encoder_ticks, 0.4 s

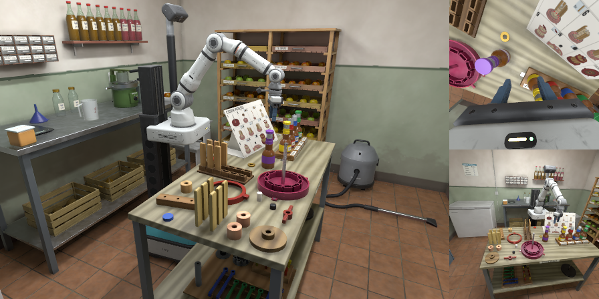R joints 3 31 90 -1 61 -26, 627 -31 250, -4 -1 -100, -40 92 0, 56. Torso joints 518. Base. Camera 902 -1566 647, -32 88 -35, 94 34 0
2081,2402,3072,2038,2741,1752,56,518,0,0,2048

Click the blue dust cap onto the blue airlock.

2197,2383,3119,2017,2716,1539,56,518,0,0,2048
